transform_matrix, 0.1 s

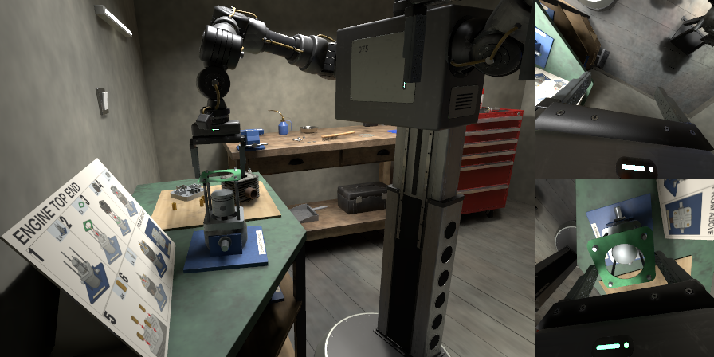R 572 -100 217, 1 0 -100, 90 -43 1, 99. L 485 408 427, 0 0 -100, 0 100 0, 110. Base. Camera 848 605 425, -48 -83 -30, -86 51 -4
right matrix: 0.432 0.902 0.006 0.572 0.902 -0.432 0.000 -0.100 0.002 0.005 -1.000 0.217; gripper: 0.099
left matrix: -1.000 0.001 0.002 0.485 0.001 1.000 0.001 0.408 -0.002 0.001 -1.000 0.427; gripper: 0.110
base: 0.000 0.000 0.000

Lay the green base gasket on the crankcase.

right matrix: 0.432 0.902 0.006 0.572 0.902 -0.432 0.000 -0.101 0.003 0.005 -1.000 0.199; gripper: 0.098
left matrix: -1.000 0.001 0.002 0.485 0.001 1.000 0.001 0.407 -0.002 0.001 -1.000 0.427
